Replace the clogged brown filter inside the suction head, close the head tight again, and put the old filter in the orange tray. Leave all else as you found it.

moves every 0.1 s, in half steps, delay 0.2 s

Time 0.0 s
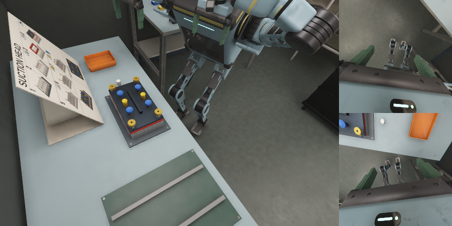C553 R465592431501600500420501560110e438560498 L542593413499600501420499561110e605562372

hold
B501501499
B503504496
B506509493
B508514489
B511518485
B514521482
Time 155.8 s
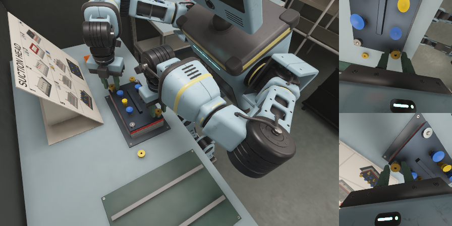C553 R452629376500600501600500492033e453581451 L498629348500600500584500555032e551580291

R500500500501390498500 L500500500500390500500
R500500500500390500500 L500500500500390500500e505476506
R500500500500390500500 L500500500499392502500
R500500500501392498500e500504497 L500498500499390502500
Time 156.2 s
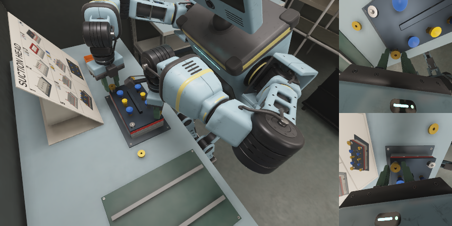C553 R452629376500600501565500576033e453584451 L498629348500600500506500600032e552575291

R500500500501392498500 L502500501502392501500
R500500500500390500500 L500500500500392500500e504478508
R500502500500390500500 L500500500500390500500
R500500500501392498500 L499498502500390500500e506476509
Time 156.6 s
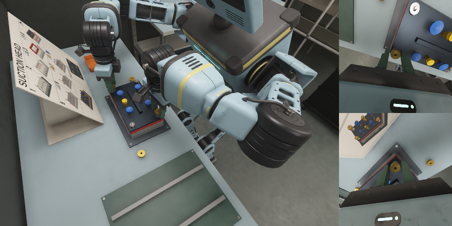C553 R452629376500600500488500599033e452586451 L498629348500600500431500572032e553571292

R500500500501390498500 L500500500500390500500
R501500498500394500500e500502500 L500500500499396502500e507474510
R500500500500418500500 L500500500499418502500
R500498500500444500500 L500500500500444500500
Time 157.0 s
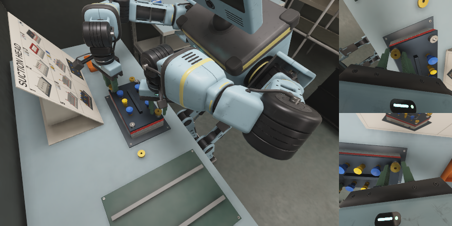C553 R452629376500600500419500558033e452588451 L498629348500600500400500497032e554566294

R500500500500472500500 L500500500500472500500
hold
hold
R500500500500500500500 L500500500500500500500
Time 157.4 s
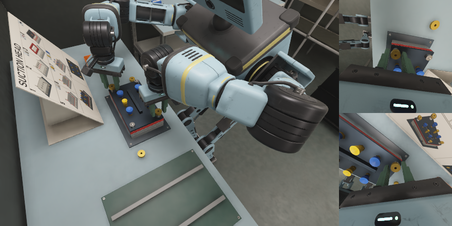C553 R452629376500600500402500518033e452588451 L498629348500600500411500454032e555562296

hold
R500500500500504500487 L500500500500504500487
R500500500500520500500 L500500500500520500500
R500500500500540500500 L500500500500540500500
R500500500500570500500 L500500500501572498500e497512493
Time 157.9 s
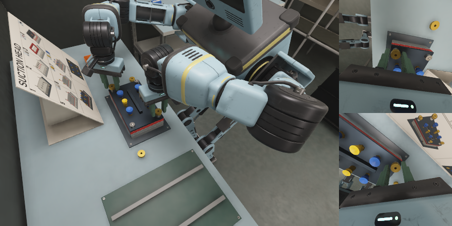C553 R452629376500600500402500518026e452588451 L498629348500600500411500454026e555563296

R500500500500596500493 L500500500501596498500
R500500500500608500504 L500500500500608500493
R500500500500610500500 L501500498500610500504e495526489
R500500500499610502500 L500500500501608498500
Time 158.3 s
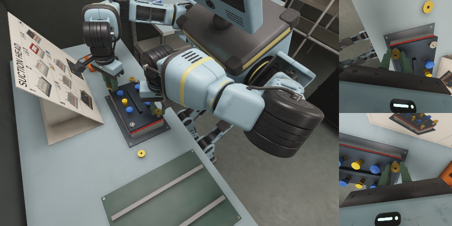C553 R452629376500600500422500562025e452588451 L498629348500600500400500503024e554566294

R500500500499610502500e503486502 L500500500501610498500e496522492
R500500500500610500500 L500500500501610498500
R500500500500610500500 L500500500501610498500e495522494
R500500500500610500500 L500500500501610498500
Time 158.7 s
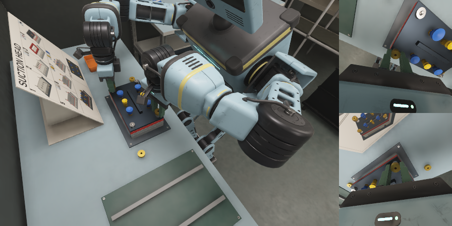C553 R452629376500600500483500599025e452586451 L498629348500600500427500568023e553571292

R500500500500610500500 L500500500500610500500e495518497
R500500500500610500500 L500500500500610500500
R500500500500610500500e503484502 L500500500500610500500
R500500500502610501500 L500500500500610500500
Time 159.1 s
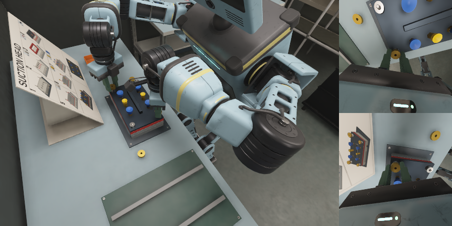C553 R452629376500600500570500572025e453584451 L498629348500600500512500599023e552576291

R499500502502610501500 L500500500501608498500e494518498
R499500502499610502500 L500500500501610498500
R499500502499610502500 L500500500500610500500e496514499
R499500502502610501500 L500500500500610500500
